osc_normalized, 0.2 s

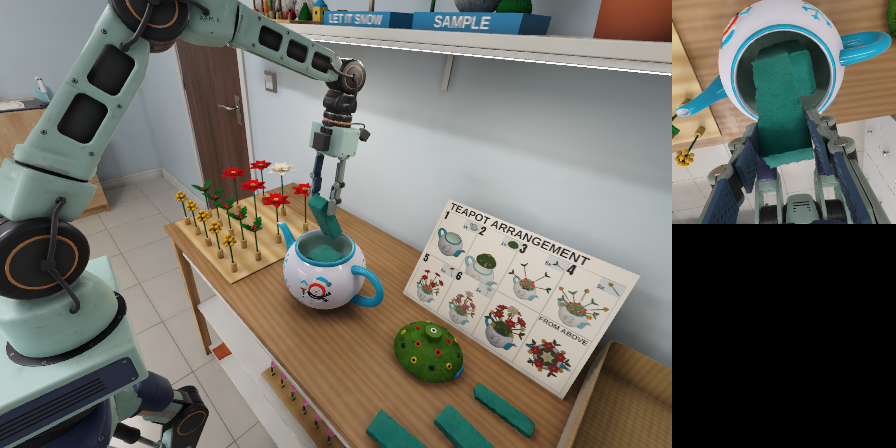R 541 30 299, -20 -3 -98, 17 -98 -1, 47. Base. Camera 136 -513 666, 54 65 -53, 78 -62 4

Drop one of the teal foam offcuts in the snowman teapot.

[0.006, -0.001, -0.005, 0.000, 0.000, 0.000, 0.33, 0.000, 0.000, 0.000]
